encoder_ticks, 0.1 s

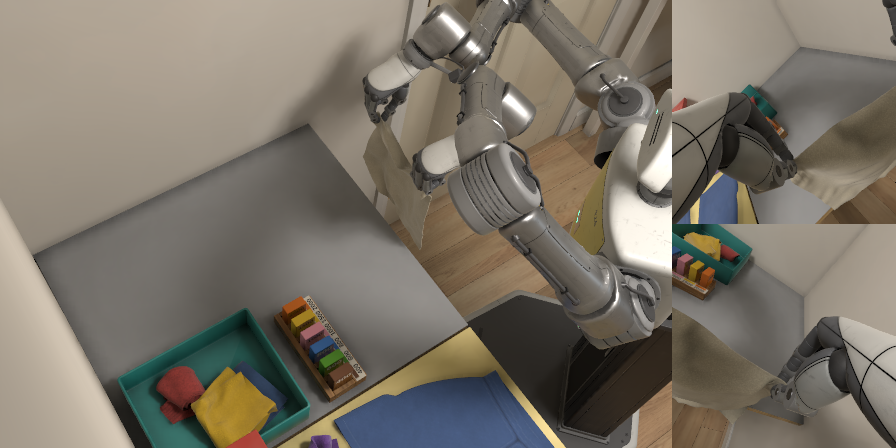R joints 67 65 -42 132 75 -77 43, 571 -144 217, 3 2 -100, 79 61 4, 0, tips 18 44 133, 17 60 134, 7 48 68, -11 47 60. L joints 135 37 -100 114 -80 87 -50, 444 11 237, 3 2 -100, -83 -56 -4, 0, tips 18 -44 133, 18 -58 134, 7 -48 68, -11 -46 60. Torso joints 578. Base. Camera 452 919 1504, 9 -52 -85, -96 -26 6
2806,2782,1573,3549,2896,1167,2541,0,18,44,133,17,60,134,7,48,68,-11,47,60,3586,2472,916,3351,1133,3037,1479,0,18,-44,133,18,-58,134,7,-48,68,-11,-46,60,578,0,0,2048

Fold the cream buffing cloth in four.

2784,2802,1578,3551,2930,1181,2485,0,19,61,126,20,44,127,7,48,68,-11,46,61,3585,2427,915,3337,1172,3028,1540,0,19,-59,127,21,-42,127,7,-48,68,-11,-45,61,577,0,0,2048
